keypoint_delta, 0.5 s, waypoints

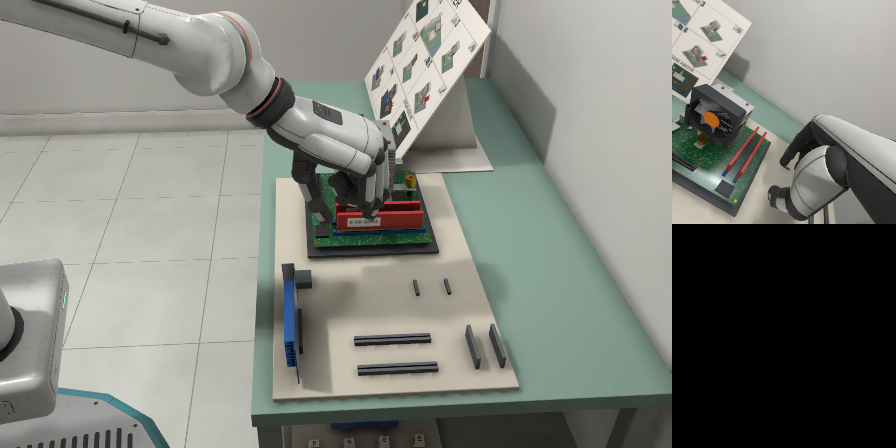R 17 527 769, 9 99 5, 99 -9 6, 22, tips 21 36 176, 22 97 178, 9 62 106, -14 57 94, -30 55 85. Base. Camera 644, 0 58 81, 100 0 0

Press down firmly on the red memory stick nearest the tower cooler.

R552519580491498507483503506t500500500i499500500m500500500r500500500l500500499 B500500500
